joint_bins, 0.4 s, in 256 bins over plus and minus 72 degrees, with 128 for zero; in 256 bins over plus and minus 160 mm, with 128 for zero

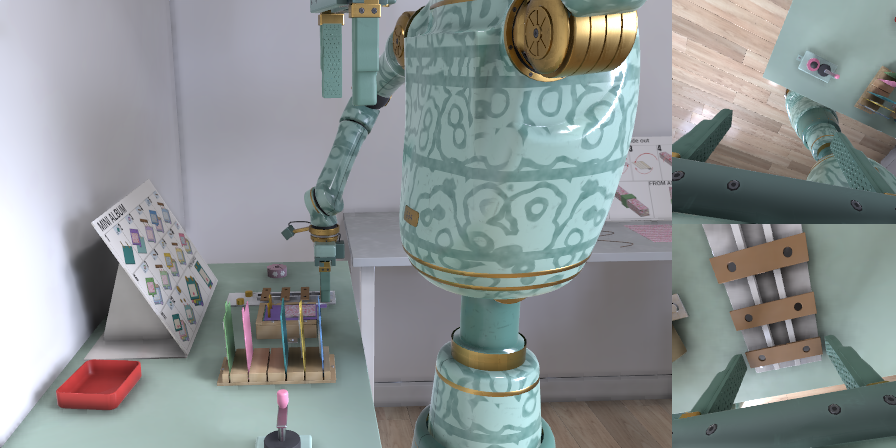R joints 1 75 -60 102 59 -45 -115, 187 -443 803, 1 0 -100, -20 -98 0, 88. L joints -3 140 11 122 159 -80 53, 333 318 1292, 0 0 -100, 0 -100 0, 110. Torso joints 470. Base. Camera 495 935 1321, -23 -94 -25, -97 24 -1

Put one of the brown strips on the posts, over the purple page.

128 128 128 128 128 128 128 176 128 128 128 128 128 128 128 255 128 128 128 128
